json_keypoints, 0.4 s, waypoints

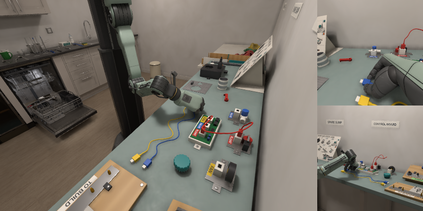R 572 161 18, -23 60 -77, 93 36 0, 5, tips 20 37 148, 21 71 150, 8 52 84, -13 48 74. Base. Camera 1008 -336 459, -72 42 -56, 54 84 -6
{"arm": {"points": [599.4, 89.6, 110.1, 559.7, 156.5, 17.9, 583.5, 165.8, 17.9], "thumb": [20.1, 37.1, 148.2], "index": [21.2, 71.3, 150.1], "middle": [8.2, 52.1, 83.6], "ring": [-13.5, 48.5, 74.0]}, "base": [0.0, 0.0, 0.000]}

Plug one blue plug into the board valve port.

{"arm": {"points": [598.3, 89.9, 115.4, 561.4, 157.4, 22.8, 580.0, 164.9, 23.0], "thumb": [20.2, 46.3, 146.1], "index": [22.4, 61.9, 147.5], "middle": [8.2, 51.9, 78.4], "ring": [-13.4, 49.4, 70.0]}}
